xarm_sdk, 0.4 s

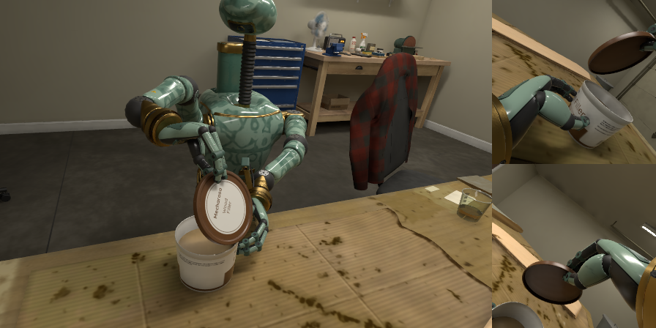R 584 -262 208, 66 31 -68, 62 29 73, 0, tips 13 29 104, 19 40 104, 5 41 105. L 557 -224 56, 31 -93 -17, -95 -32 0, 44, tips 13 -15 104, 18 -73 105, 3 -70 105. Camera 975 -399 433, -81 38 -44, 38 92 9
right.set_servo_cartesian([584.3, -262.3, 207.8, 133.0, 0.1, 115.1])
right.set_gripper_position(0)
right.move_thumb(12.8, 28.8, 103.7)
right.move_index(19.5, 39.6, 104.4)
right.move_middle(4.7, 40.8, 105.1)
left.set_servo_cartesian([557.0, -223.9, 56.5, -179.0, -80.0, -72.6])
left.set_gripper_position(466)
left.move_thumb(12.6, -14.6, 104.4)
left.move_index(17.9, -72.5, 105.1)
left.move_middle(3.0, -70.3, 105.2)

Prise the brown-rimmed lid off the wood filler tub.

right.set_servo_cartesian([581.9, -330.2, 208.7, 133.1, -0.1, 105.1])
right.move_thumb(12.3, 41.2, 99.5)
right.move_index(16.5, 31.9, 100.2)
right.move_middle(4.3, 34.5, 101.4)
left.set_servo_cartesian([550.6, -210.6, 60.3, -178.8, -80.0, -73.0])
left.set_gripper_position(532)
left.move_thumb(12.6, -10.8, 104.4)
left.move_index(17.9, -76.5, 105.1)
left.move_middle(3.0, -74.0, 105.2)
